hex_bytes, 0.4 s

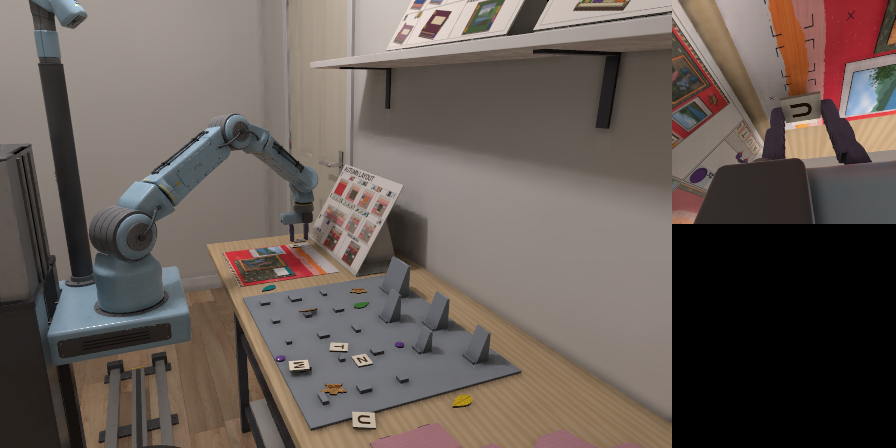R -107 493 1552, 0 100 -1, -92 0 -38, 37. Base. Camera 541, 0 28 96, 100 0 0

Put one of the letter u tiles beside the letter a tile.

7E28339398028007D2A01800800800
